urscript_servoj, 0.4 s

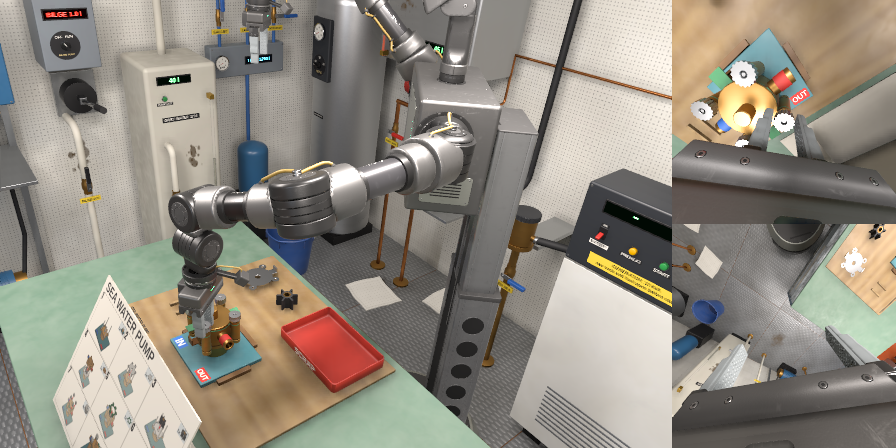R joints 141 8 -141 64 -85 61 125, 573 -241 543, 0 0 -100, 0 100 0, 110. L joints 93 51 -112 82 -70 5 113, 542 461 133, 0 0 -100, 14 99 0, 30. Torso joints 887. Base. Camera 235 1295 909, 4 -86 -51, -99 -9 7
servoj([2.4649, 0.1355, -2.4554, 1.1253, -1.4795, 1.0703, 2.1847]) # right
rq_move(0) # right
servoj([1.6202, 0.8909, -1.9582, 1.4236, -1.2260, 0.0819, 1.9761]) # left
rq_move(184) # left
set_torso([0.887])
set_base([0.000, 0.000, 0.0000])

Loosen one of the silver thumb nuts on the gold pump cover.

servoj([2.4652, 0.1326, -2.4596, 1.1217, -1.4798, 1.0742, 2.1813]) # right
servoj([1.6989, 0.8665, -2.1125, 1.4436, -1.1406, 0.1403, 1.0120]) # left
set_base([0.000, 0.000, 0.0002])
